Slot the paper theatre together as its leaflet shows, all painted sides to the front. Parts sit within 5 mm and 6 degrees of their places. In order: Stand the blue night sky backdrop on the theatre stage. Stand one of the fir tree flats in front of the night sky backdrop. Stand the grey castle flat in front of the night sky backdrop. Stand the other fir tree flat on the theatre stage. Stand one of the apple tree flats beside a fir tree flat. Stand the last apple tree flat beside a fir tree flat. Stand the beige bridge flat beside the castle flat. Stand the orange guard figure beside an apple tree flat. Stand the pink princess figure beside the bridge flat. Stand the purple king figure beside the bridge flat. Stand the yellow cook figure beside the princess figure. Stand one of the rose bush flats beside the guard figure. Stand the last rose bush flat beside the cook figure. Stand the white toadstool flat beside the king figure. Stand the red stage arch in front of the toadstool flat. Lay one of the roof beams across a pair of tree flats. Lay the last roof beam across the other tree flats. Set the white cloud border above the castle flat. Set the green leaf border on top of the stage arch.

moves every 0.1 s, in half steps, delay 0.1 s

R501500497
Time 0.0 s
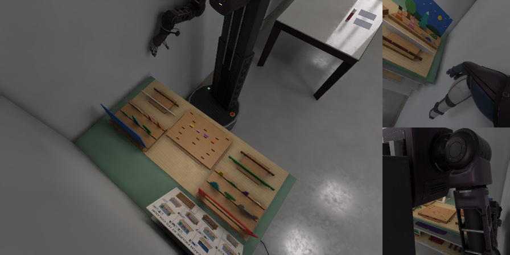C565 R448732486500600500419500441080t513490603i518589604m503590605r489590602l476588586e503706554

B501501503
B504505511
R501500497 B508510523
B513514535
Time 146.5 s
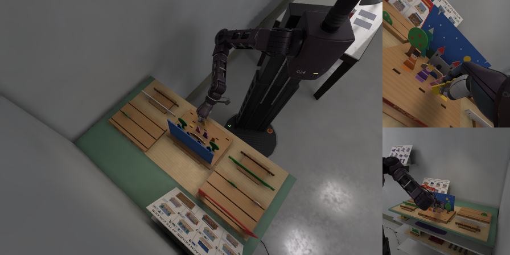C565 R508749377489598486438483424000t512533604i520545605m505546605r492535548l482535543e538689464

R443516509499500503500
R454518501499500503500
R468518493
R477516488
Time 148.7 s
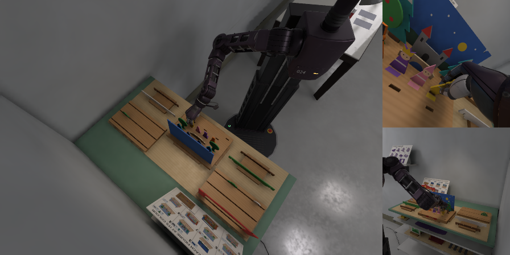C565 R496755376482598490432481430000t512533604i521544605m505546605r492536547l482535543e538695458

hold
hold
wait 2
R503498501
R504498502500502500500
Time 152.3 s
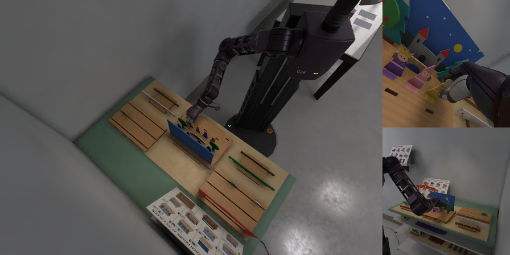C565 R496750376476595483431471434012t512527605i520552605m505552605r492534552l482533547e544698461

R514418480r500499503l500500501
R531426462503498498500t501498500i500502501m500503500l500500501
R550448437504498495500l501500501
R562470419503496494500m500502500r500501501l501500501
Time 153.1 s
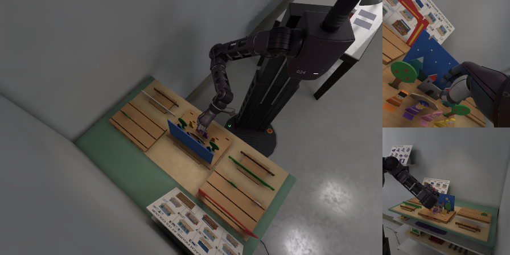C565 R515733351482597487432478430017t513525605i520554606m505554605r492534555l482533550e531700441

R559490425503496494500
R548494438502496495500e496516429
R545496442502494495500e462474432
R544500443502494495500e420414416
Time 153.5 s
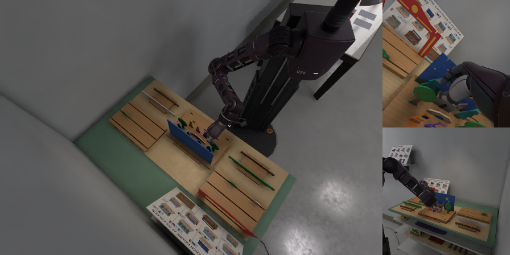C565 R525732338486598489433482428017t513525605i520554606m505554605r492534555l482533550e528702425

R543508441504498495500e418394399
R540514441504500495500e447410394
R545522433503498494500e488460401
R552532422505496493500e521508412
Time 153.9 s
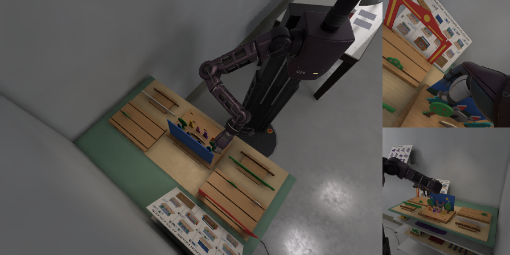C565 R533735325488599491434486427017t513525605i520554606m505554605r492534555l482533550e518687404

R558542416505494493500e546540419
R557548415505494493500e556548425
R552552418503496494500e559542430
R548552418503496494500
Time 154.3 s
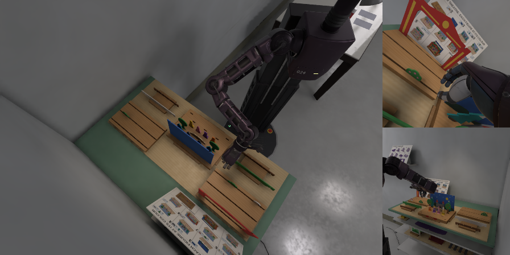C565 R544744309493600495435492424017t513525605i520554606m505554605r492534555l482533550e529695388

R537546426502496495500
R526542437500496496500
R512534452501498497500
R500524468
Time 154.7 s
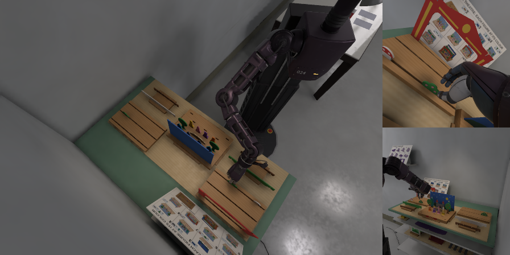C565 R549753295496600497437495423017t513525605i520554606m505554605r492534555l482533550e539699377

R497514483
R499506494
hold
hold
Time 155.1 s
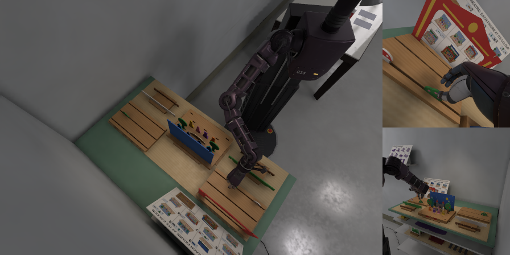C565 R549755293497600497437495423017t513525605i520554606m505554605r492534555l482533550e541699375

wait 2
R502498503
hold
R502498503
hold
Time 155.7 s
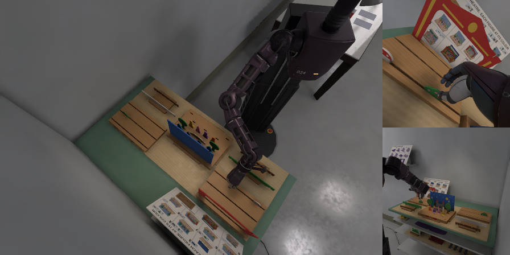C565 R549755293497600497437495423017t513525605i520554606m505554605r492534555l482533550e541699376

hold
R501518502
R501536502t500505500i500493500m500495500
R503540501
R503530501t500505500i499492499m500494500
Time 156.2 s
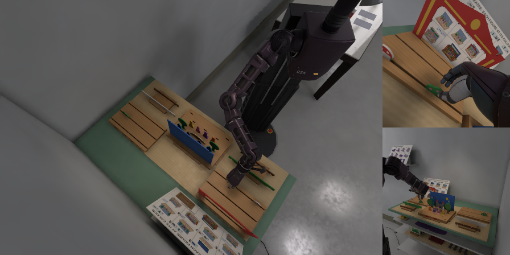C565 R549759293497600497437495423012t513527605i521551606m505552606r492534555l482533550e543701376

R504518502t500505500i499492499m500494500
Rt500505500m500494500
R501500502t500505500i500498500m500494500
Rt500504498i499497498m500499498
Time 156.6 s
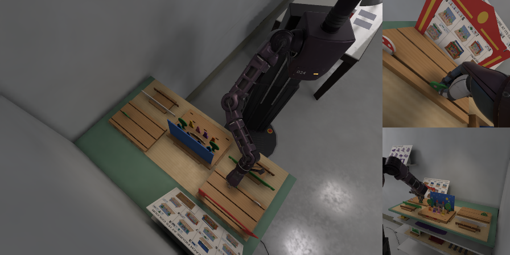C565 R549762293497600496437495423001t513531605i520544606m505545606r492534555l482533550e544702376

Rt501508496i498495497m499498497r500500498l500500498
Rt501512495i498493497m499496497
Rr500500497l501500498
Rl501501498
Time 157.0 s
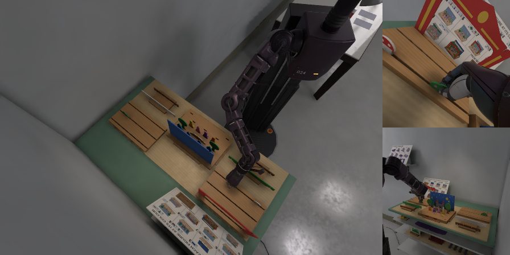C565 R549763293497600497437495423000t513532604i520544605m505545605r492534553l482533548e544702376

Rr500500498
Rr500500498l500500498
hold
R503498501r500500498l500500498
Re516520512
Rr500500498l500501498e531536519
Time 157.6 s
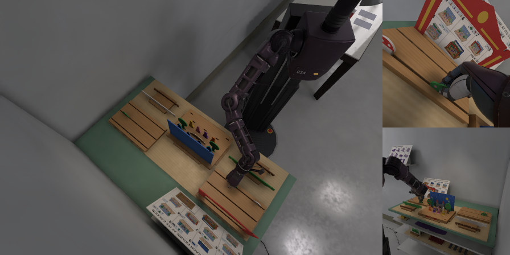C565 R549762293496600496437495423000t513532604i520544606m505545605r492534550l482534545e545703376

Re540542521
Re542538518
Rr500501499l500501499e547536515
Re551532513
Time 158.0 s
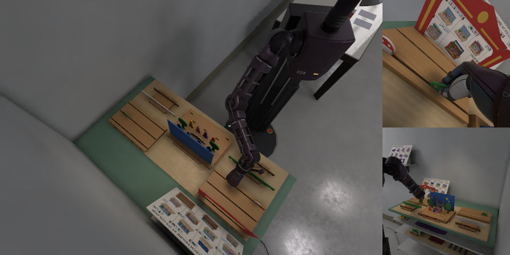C565 R549762293497600497437495423000t513532604i520544606m505545605r492534548l482534544e554711380

R503500501e556530510
Re559526506
Rr499501499e558522504
Re540514502
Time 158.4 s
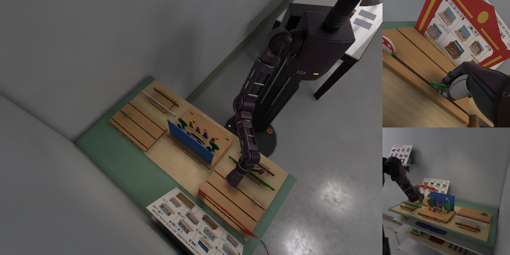C565 R549762293497600497437495423000t513532604i520544606m505545605r492535548l482535543e565716381

hold
hold
R501496502
R502478503
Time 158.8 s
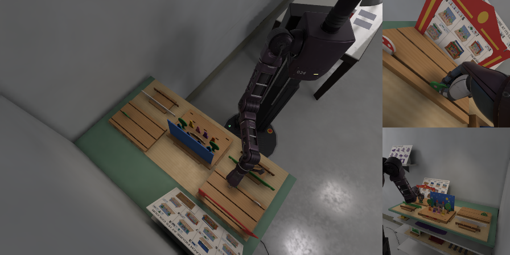C565 R549762293497600497437495423000t513532604i520544606m505545605r491535547l482535543e567717381

R502460508e485498511
R503452533498498501500
R502456565497498502500
R504466592495500503500
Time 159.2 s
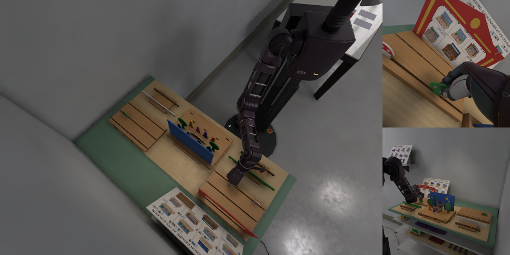C565 R549755297496600496437494422000t513532604i520544605m505545605r491535547l482535543e564719388

R504474608495500503500
R504480613495500503500
R502482614496500505500
R501484612496500505500
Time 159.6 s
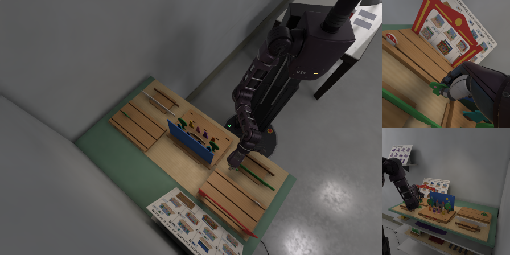C565 R549750318494599491438490423000t513532604i520544605m505545605r491535547l482535543e562724409

R497484612498500504500e483494613
R487490611498500504500e479482617
R473498607496500505500e477472618
R458510593496500505500e477464610
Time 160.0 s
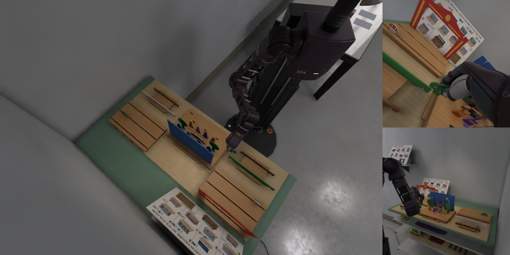C565 R547747340491599488438485423000t513532604i520544605m505545605r491535547l482535543e558721433

R447518576496500505500e476460592
R445524557e479462569
R454524540498502504500e485472547
R471526526i498492497m500497498r500501500e493484529
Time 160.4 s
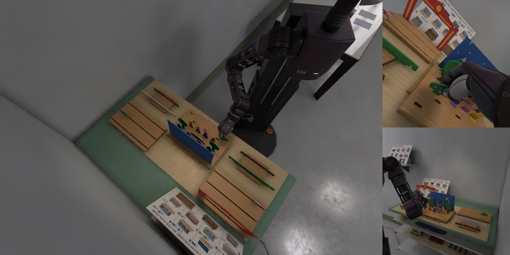C565 R537751355489598486438482423000t513532604i520544605m505545605r491535547l482535543e554714448

R486524515e500492516
R494516506e502496508
R498506501e502498503
hold
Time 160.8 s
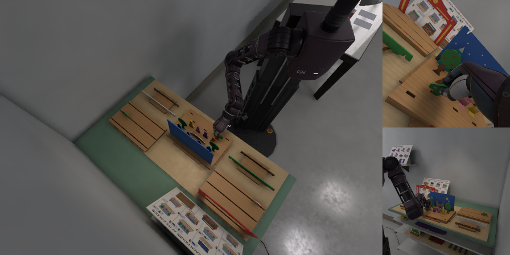C565 R533755358488598485438481424000t512532604i520543605m505546605r491536547l482535543e554712450

hold
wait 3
R502500495
hold
hold
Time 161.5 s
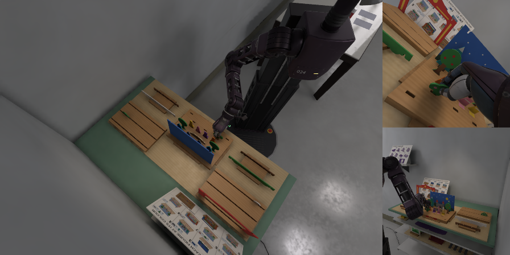C565 R533755357488598485438481424000t512532604i520543605m505546605r491536547l482535543e554713449

hold
R502500496499508498500
R502502495498516497500
R502504495498520497500
R502504495496518498500
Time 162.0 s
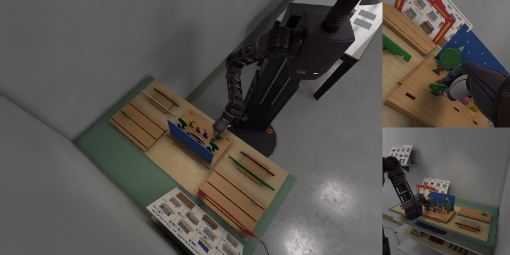C565 R533755357489598485433481429000t512532604i520543605m505546605r491536547l482535543e558715447

hold
hold
hold
hold
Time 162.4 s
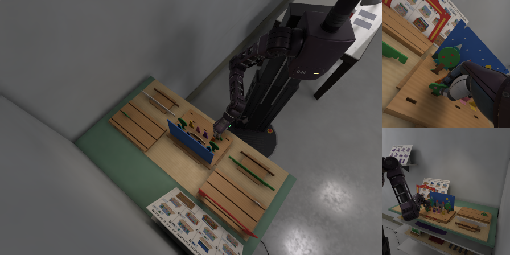C565 R533756356488598484428481433000t512532604i520543605m505546605r491536547l482535543e560717447

R502500499
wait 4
R500500500
hold
hold
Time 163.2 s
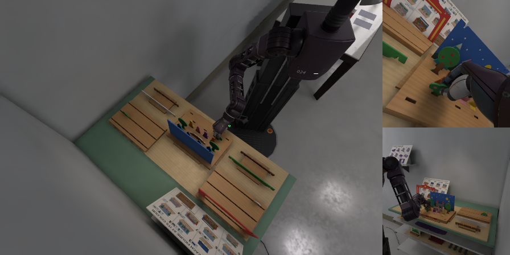C565 R533756356488598484428481433000t512532604i520543605m505546605r491536547l482535543e560716447

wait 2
R503502501
R503504501
R502506499
R501508497498500501500t503510497
